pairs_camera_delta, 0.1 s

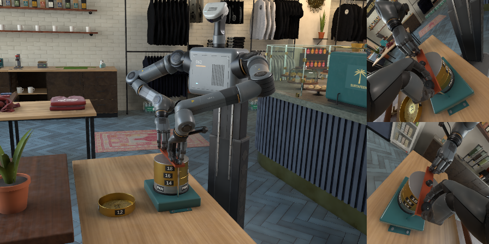R -86 113 1751, -2 97 24, 11 24 -97, 22, tips 15 27 123, 25 66 125, 6 67 125, -14 61 121. L -18 161 1559, -2 97 23, 34 23 -91, 22, tips 16 -28 123, 25 -65 124, 6 -67 125, -14 -60 121. Base. Camera 746, 2 -97 -23

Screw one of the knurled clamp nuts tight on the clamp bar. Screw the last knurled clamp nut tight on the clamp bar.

R: position x=+0 y=+1 z=-2 rotation rx=-0.9 ry=+25.7 rz=+6.6 grip=-15 thumb thumb_x=+5 thumb_y=+32 thumb_z=-12 index index_x=-2 index_y=-19 index_z=-6 middle middle_x=+0 middle_y=-12 middle_z=-4 ring ring_x=+0 ring_y=-1 ring_z=+0 | L: position x=+1 y=-1 z=+0 rotation rx=-0.5 ry=+21.6 rz=+5.0 grip=-15 thumb thumb_x=+5 thumb_y=-30 thumb_z=-11 index index_x=-2 index_y=+19 index_z=-7 middle middle_x=+0 middle_y=+12 middle_z=-4 ring ring_x=+0 ring_y=+1 ring_z=+0 | base forward=+0 left=+0 turn_left=+0.0
